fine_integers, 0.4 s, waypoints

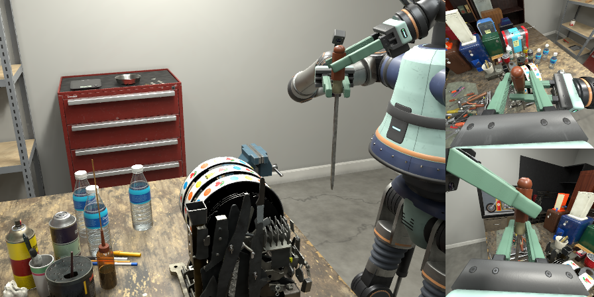R 487 262 1322, 43 90 -4, 90 -43 -1, 22. L 486 244 1374, 85 -26 -47, -31 -95 -3, 40. Camera 941 1044 1540, -25 -90 -35, -96 28 -2
48677,26204,132237,-15714,-9810,-14919,2214,48634,24436,137386,25443,-4183,15402,3987

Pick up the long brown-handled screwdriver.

48692,26185,132262,-15705,-9804,-14935,0,49386,23979,137188,24024,-7841,13288,3987
